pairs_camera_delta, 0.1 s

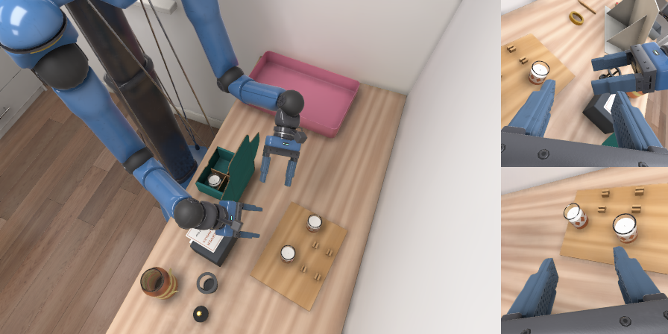R 14 163 954, 76 20 61, -12 98 -18, 66. L 73 38 935, -19 98 8, -96 -16 -24, 66. Base. Camera 1123, -6 -46 -89

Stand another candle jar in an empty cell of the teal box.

R: position x=+27 y=+24 z=+9 rotation rx=-4.9 ry=-0.6 rz=-1.4 | L: position x=+37 y=+32 z=+25 rotation rx=+2.9 ry=+3.8 rz=-3.5 | base forward=+0 left=+0 turn_left=+0.0
